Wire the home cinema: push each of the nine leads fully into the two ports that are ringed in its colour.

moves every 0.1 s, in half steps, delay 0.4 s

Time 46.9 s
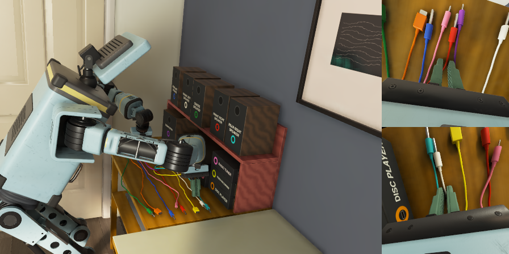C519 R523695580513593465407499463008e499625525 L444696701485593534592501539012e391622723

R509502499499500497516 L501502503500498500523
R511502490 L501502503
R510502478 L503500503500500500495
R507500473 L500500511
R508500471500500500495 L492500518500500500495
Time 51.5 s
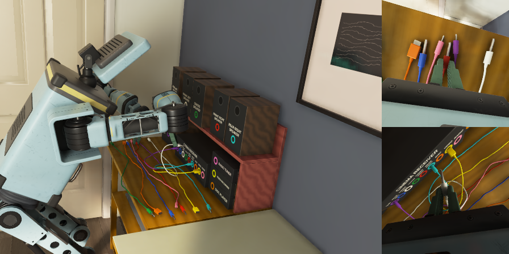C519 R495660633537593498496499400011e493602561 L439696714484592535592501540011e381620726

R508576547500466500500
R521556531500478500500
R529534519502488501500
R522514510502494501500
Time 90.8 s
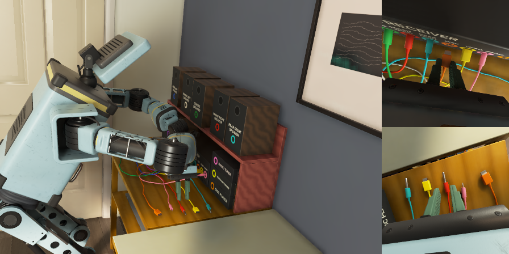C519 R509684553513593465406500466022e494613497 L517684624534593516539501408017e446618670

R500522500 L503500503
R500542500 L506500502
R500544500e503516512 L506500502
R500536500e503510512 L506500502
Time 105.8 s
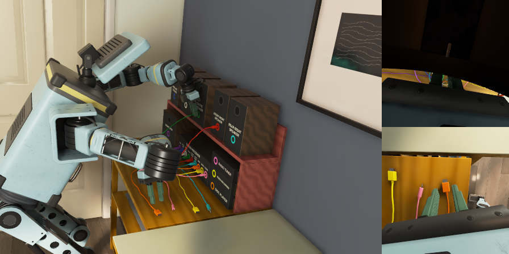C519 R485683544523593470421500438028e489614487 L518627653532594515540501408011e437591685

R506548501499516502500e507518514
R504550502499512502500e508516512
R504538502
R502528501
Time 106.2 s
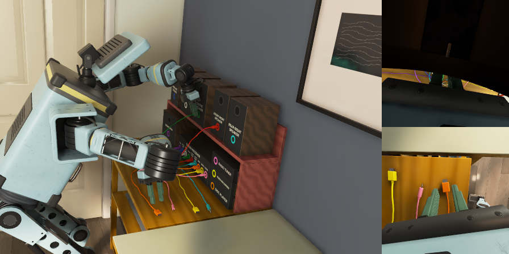C519 R485684544523593470421500439028e489614487 L518627653532594515540501408011e437591685

R502522501
hold
hold
R502506501500500500472
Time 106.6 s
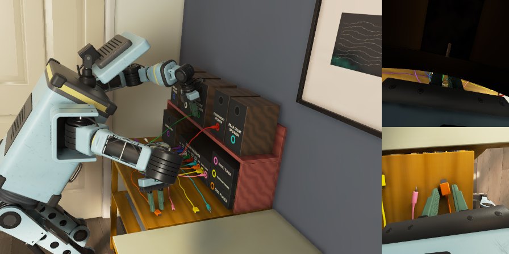C519 R485694544520593468417499445028e491618490 L518627653532594515540501408011e437591685

hold
hold
hold
hold
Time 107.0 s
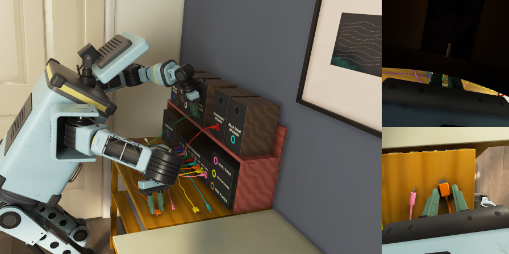C519 R485695544521593468417500445027e491619490 L518627653532594515540501408011e437591685

hold
R504490502 L507500505502500496500
R507472505502498501500 L499500502500500500511
R511456509500490500500 L497500501
R517448516500484500500 L494496498
R523450523500478500500 L486480498501498498500e491482505
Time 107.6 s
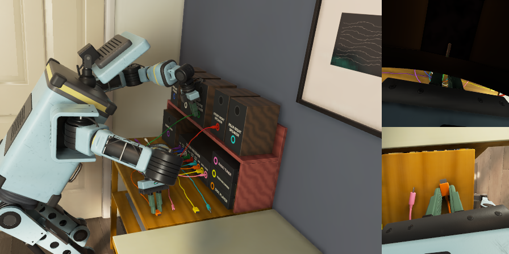C519 R485695544521592468417500445017e491619490 L518627653532594515540501408011e437592685

R527456529500474500500 L473462502501494498500
R531466533500472500500 L453462523500484500500
R533474534500472500500e507474518 L434474546500472500500
R533480534500472500500e506480516 L431496559500466500500
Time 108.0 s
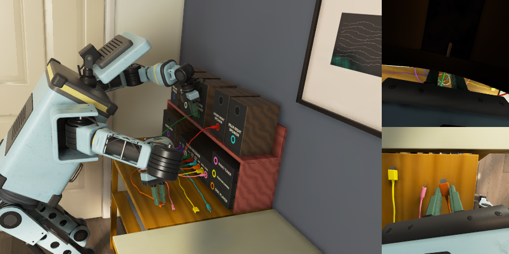C519 R488685546523593471422500438017e491615489 L517627653532594515541501409022e436591686

R533484534500472500500e505490518 L432514562500462500500
R535490535500472500500e506492516 L434532561500460500500
R536492537501470498500e506492516 L439544561502462501500
R536494537501470498500e506490516 L442552558501462503500
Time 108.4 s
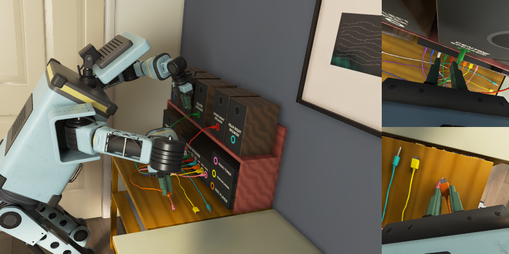C519 R495678554529593476437500423017e492609492 L506620660530593520554501416022e430587692

R538496538500472500500e507492514 L444554559499462502500
R536498537500472500500 L450558561500462500500
R537498540500472500500 L453558563500462500500
R538500538500472500500 L455558563500462500500e463522530
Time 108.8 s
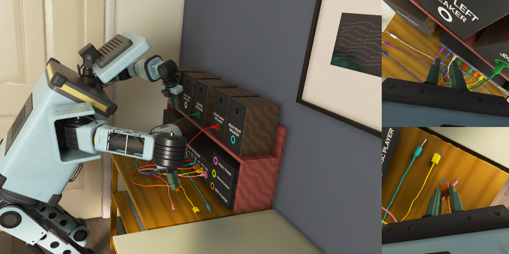C519 R502676561533593483455500410017e493607495 L492627673523593528576501435022e420589703

R536502537500472500500 L457560564500462500500
R536504537501472498500 L459560565500462500500
R535506539501472498500 L461560566500462500500
R536506537500472500500 L459558565500462500500
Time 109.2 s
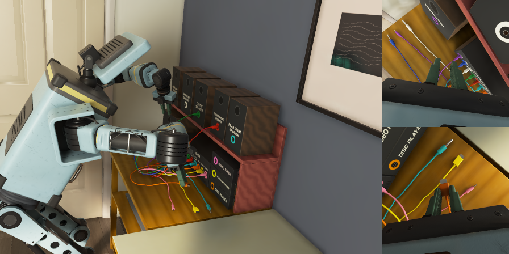C519 R512676571536593491478499402017e495606501 L480642688513593534593501463022e410596714

R534508537500472500500 L459558565502462501500
R534514537502472501500 L457560564502462501500e464524517
R533518534502472501500 L457560564500462500500e465522515
R529524528500472500500 L458558562500462500500e466524514
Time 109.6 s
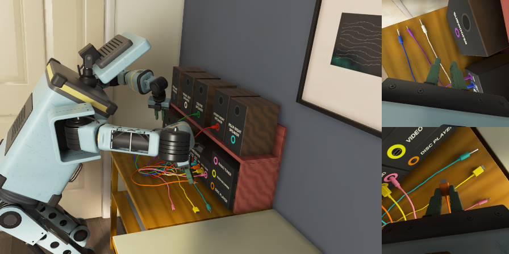C519 R520677579537593499499499400017e497606505 L470655703503593537600500491022e401603720

R527528523501472498500 L456558562500462500500e467524512
R524536519501472498500 L458562558500464500500
R522540514500474500500 L462566549500468500500
R523528512500482500500 L476556531500480500500
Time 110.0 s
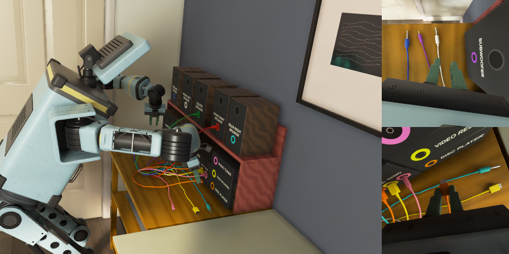C519 R527681587536593507521499402017e498609508 L461668716492593537598501520022e393609723

R524514510500492500500 L490544513500492500500
R515506506 L497526503
L500508500500500500500
R500498500
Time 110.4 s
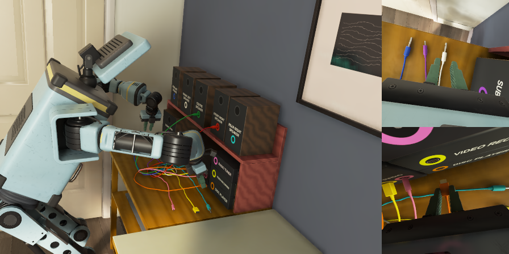C519 R531688590534593513537499407017e498612510 L453680726484593534591501541022e388613725

hold
hold
hold
R502500501 L502524501500498500500
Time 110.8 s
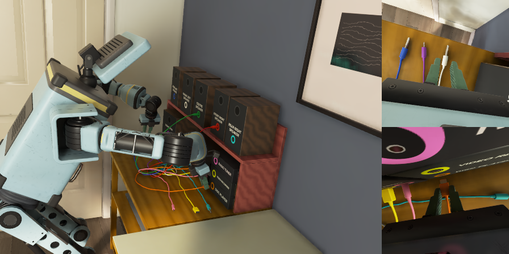C519 R534689591534593514539499408017e499613512 L452684727483593534590501543022e388616725

R504500502 L503544503500496500500
R506500502 L501548503
R506500502 L502536501e505508498
R507500503 L500528500e505506498
R512500503 L500518500501500498478e503504499
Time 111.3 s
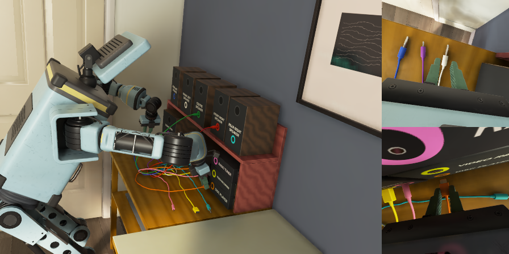C519 R534689591534593514539499408017e499613512 L453689728482593533590501544022e389618724

R515500506501500498500 L500512500
R520498509 L500504500500500500500
R525496508502500496500
R527496509502500494500
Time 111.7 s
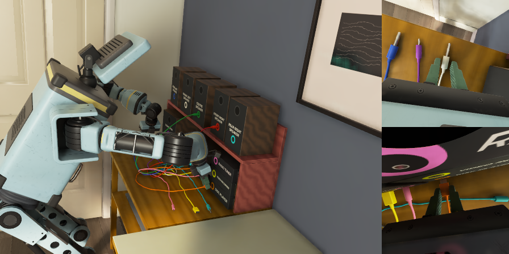C519 R536689592534593514539499408017e499613512 L453695728482593533590501544020e390620724

R528494510503500493500
R533494510
R535494511
L504504502
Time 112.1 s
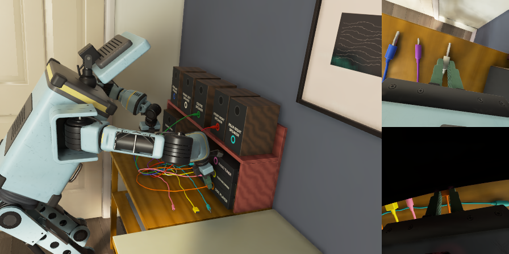C519 R538689592534593514539499408017e499614514 L453696728483593534590500544011e391620724

hold
R535494511505500489500
hold
hold
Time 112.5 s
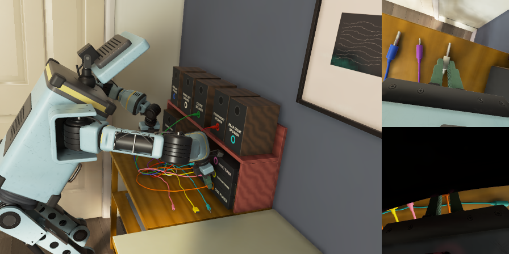C519 R538689592533593513540499408017e499614515 L452696727483593534590500544011e390620724

hold
hold
L506506502
L509508504
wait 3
R517496505502500494500 L507488503
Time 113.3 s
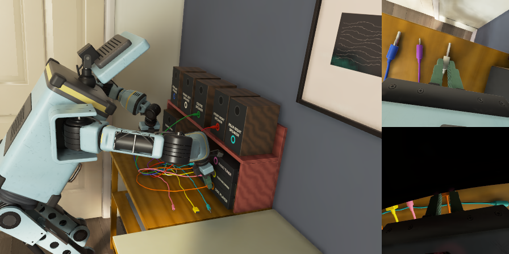C519 R538689592533593513540499408017e499614515 L452696727483593534590501544011e391620724

R502500501500500500511e499490493 L509466499500504500500
R498500499 L513446490500514500500
R494498498 L516436479500524500500
R488480493501502498500 L519438471500530500500
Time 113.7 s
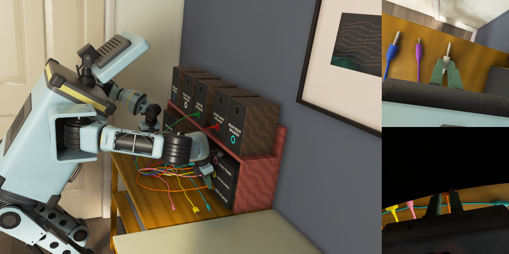C519 R538689592534593513540499408017e499614515 L453695727483593534590501544011e391620723

R483464488501506498500 L520448469500532500500
R479458482500518500500 L522454468500534500500e510476498
R479462473500530500500 L524456469500534500500e508474497
R482472471500536500500 L522458468500532500500
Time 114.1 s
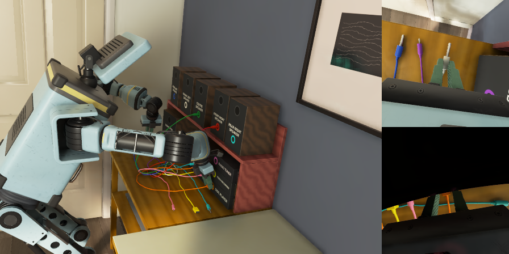C519 R537688592533593513539499408028e499612514 L456684725487593535595500532011e390616724

R486480472500536500500 L522458468500532500500
R486490472500536500500 L522460470499534502500
R490490474500536500500 L524456469500534500500
R490494472500536500500 L522456468500534500500
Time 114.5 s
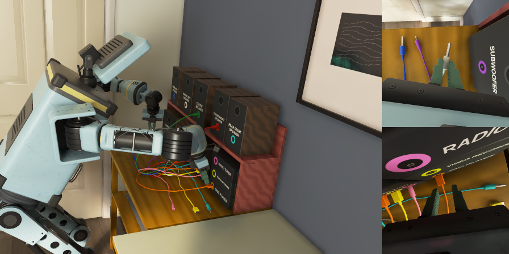C519 R533679588536593508524499403028e498608510 L461673718497593537600500508011e391611724

R491496470500536500500 L522456468500534500500
R491498470500536500500 L522458468500532500500
R493500471500536500500 L522458468500532500500e511478496
R494502469500536500500 L522456468500534500500e509476493
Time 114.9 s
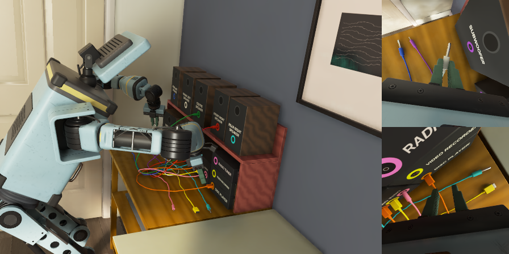C519 R530677581537593497493499400028e498606508 L467663710507593537598501479011e393607723

R494502469500536500500 L523456466498534499500e509478493
R494502469500536500500e499496497 L523456466498534499500
R494504469499536502500 L521458467500534500500
R495504467500536500500 L521456467500534500500
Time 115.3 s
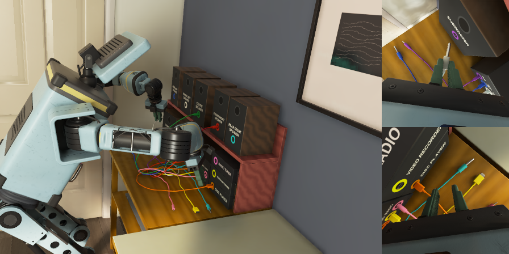C519 R528677574535593487466500406028e497607506 L472654703516593534589501455011e395603722

R493506466500536500500 L523458466500532500500
R492506468500536500500 L523458466500532500500
R491502470500536500500 L522456468500534500500
R491500470500536500500 L522456468500534500500
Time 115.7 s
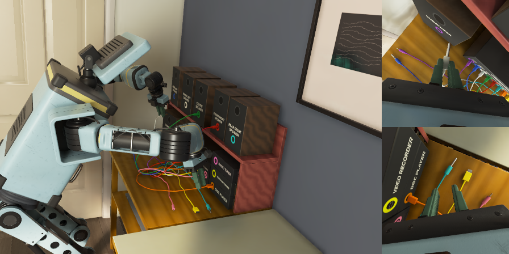C519 R527677567530593478441500419028e497607505 L477644696524593528574501433011e397599720

R489500469500536500500 L528458471500532500500
R489504469499536502500 L540462478500530500500e528478481
R490512472499532502500 L550470489500524500500
R493526480500524500500 L549482504500514500500
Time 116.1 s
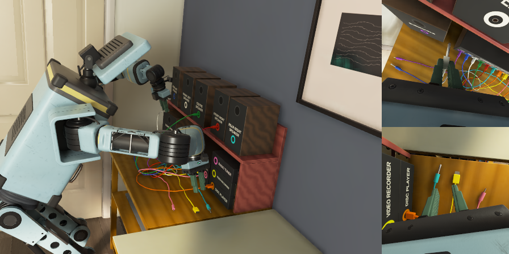C519 R525678560523593471421500438028e496608502 L482634689530593521555501417011e401595718

R494534489500514500500 L537496510500506500500
R498522495 L520498509
hold
R500500500 L500500500
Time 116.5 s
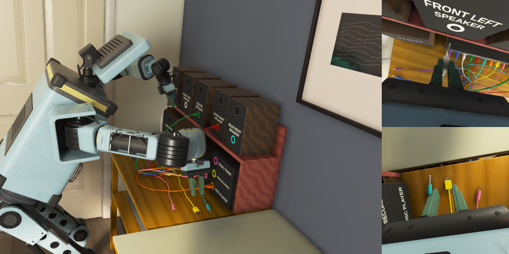C519 R523681554515593466409500458028e496610500 L491628686533593515540501408011e407592714

hold
hold
hold
L498498499
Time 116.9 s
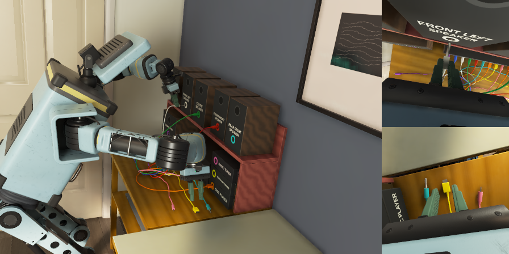C519 R523684553514593466408500460028e496611500 L494628687533593515539501408011e408592714

L496496498
L496496498
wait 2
R502522501498502499500 L505500504
R501544503498506499500 L510498507
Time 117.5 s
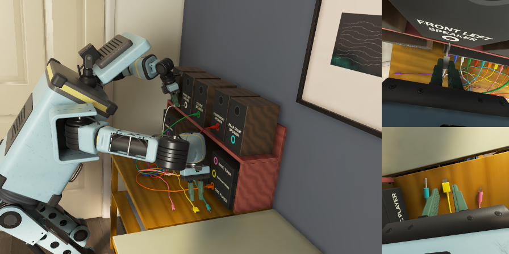C519 R523684554514593466408500460028e496611500 L494627687533593515539501408011e408592714

R499548502 L513500506
R500536500 L513500506
R500528500 L517500507
R500520500500500500472 L520498509
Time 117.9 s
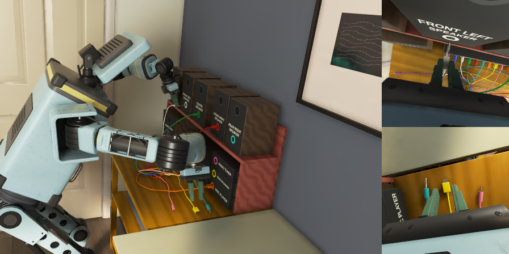C519 R523685554515593465408500461028e496612501 L494627687533593515539501408011e408592714

R500512500 L524500510
L524500510
L524500510501500498500
L526500511502500496500
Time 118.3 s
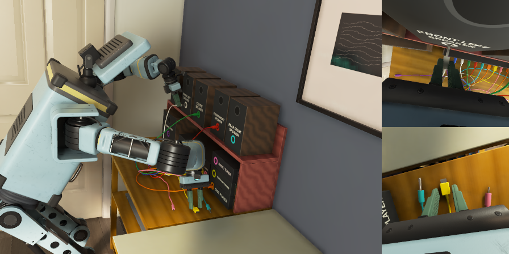C519 R523695554514592464407500463027e496617503 L498627689533593515539501408011e411593712

L525502513502500494500
L523502512
L530502515503500493500
L532502516504498491500
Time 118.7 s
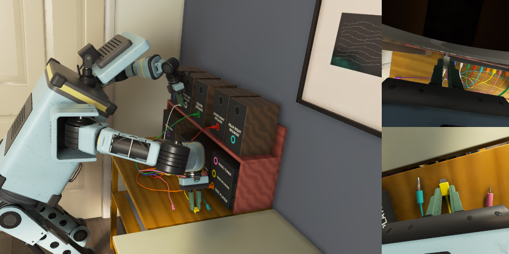C519 R523695554514592464407500463017e496617503 L501627690533593515539501408011e413593710

hold
hold
hold
hold
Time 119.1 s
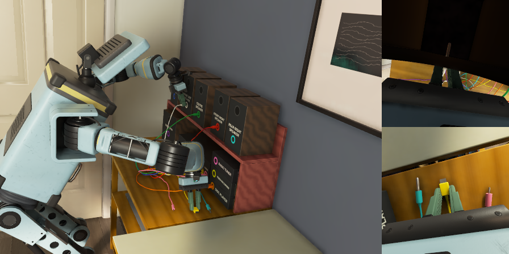C519 R522695554514592464407500463017e496617503 L504627691533593515539501408012e415593709

R504486502e500486496 L507500503502500496500e495492502
R504470502502498501500e499478493 L500500500500500500511
R505456509502490501500 L498500499
R502452516500480500500 L496496498
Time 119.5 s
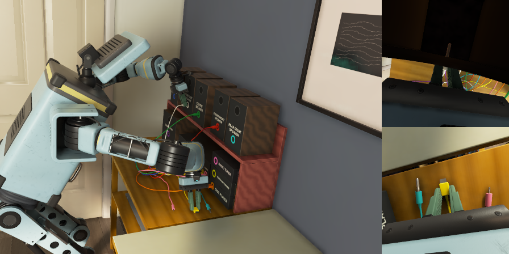C519 R522695554514592464407500463017e496617503 L505627692533593515539501408011e416593709

R501458522498474499500 L486478498501498498500
R504472526500472500500 L472462503501492498500
R506480527500472500500 L459464519500480500500
R504482526500470500500 L445476537500470500500
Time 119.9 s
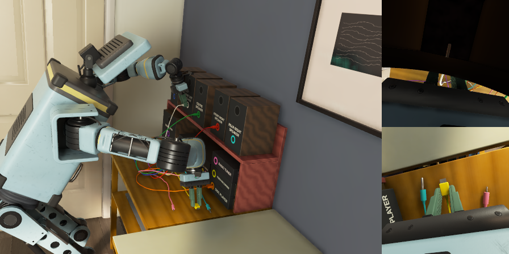C519 R523688555516593466409500458017e496612502 L505627692533593515539501408022e415592709

R503482528500470500500 L442490544500464500500
R503482528500470500500 L445504546500462500500
R505482528500470500500 L448516539500462500500e463498519
R506482527500472500500 L449526532500462500500
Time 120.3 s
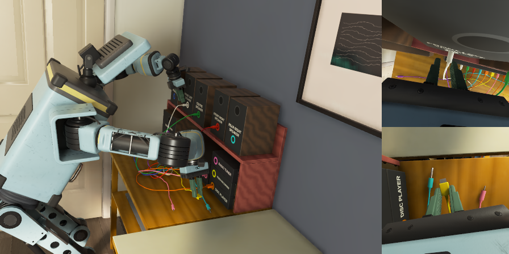C519 R524682560522593470420500440017e497610504 L498621694532593519549501413022e409589712

R504482526500472500500 L450538526500462500500
R503484528500470500500 L452548521499462502500
R505482528502470501500 L453552519499462502500
R505482528500470500500e500484504 L455552520500462500500
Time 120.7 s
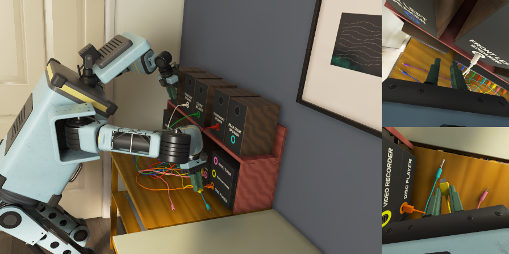C519 R525678566528593475434499425017e497608505 L487621703526593526569501427022e402589716

R503482528500470500500 L456554520500462500500
R502484527500472500500 L457556519500462500500
R503482528500472500500 L457556519500462500500
R503482528500470500500 L459556519500462500500
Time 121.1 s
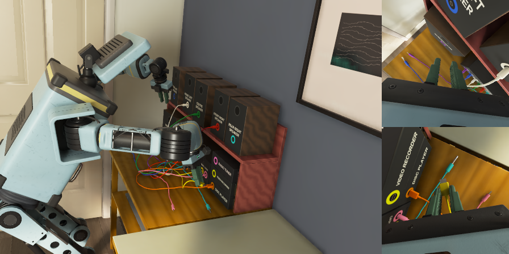C519 R526674572533593483455500411017e497605507 L475632708517593534588501453022e395595721

R503482528500470500500 L458556521500462500500e479516508
R503484528500470500500 L458556521500462500500
R504486526500472500500 L459554519500462500500
R505488524500472500500 L459556519499462502500
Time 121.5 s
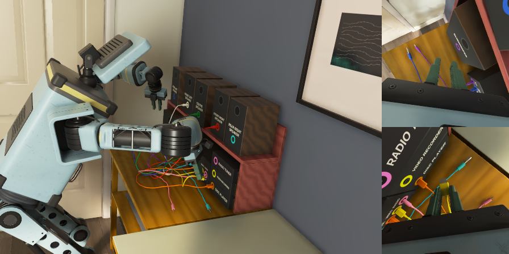C519 R526671578536593489473499404017e497604508 L466643712508593537597501477022e391599723

R507494520500470500500 L459556519497462501500
R505502518500470500500 L457556519500462500500
R507514514500472500500 L457556519500462500500
R510520511502472501500e499504493 L458556517500462500500
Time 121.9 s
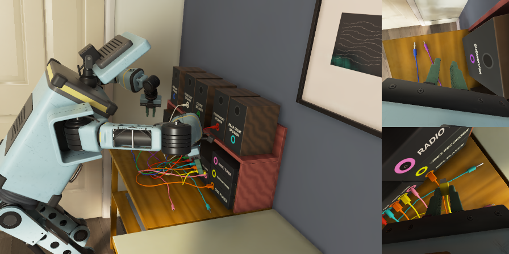C519 R527667584537593497495499400017e498602509 L457655716497592538600501506022e387603724

R512526507502470501500 L460560517500462500500
R516526509500472500500 L463564515500466500500
R520522509500480500500 L475560509500478500500
R521512511500488500500 L488548503500490500500
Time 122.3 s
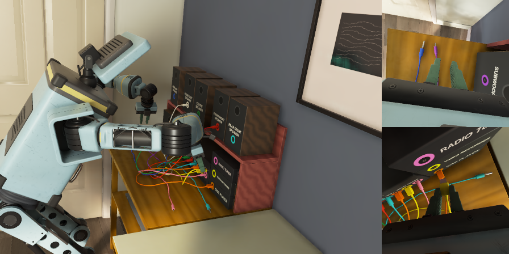C519 R529668588537593505518499402017e498603509 L447668721486593535594501535022e382609726

R515506506500494500500 L497526501
L500508500
hold
hold
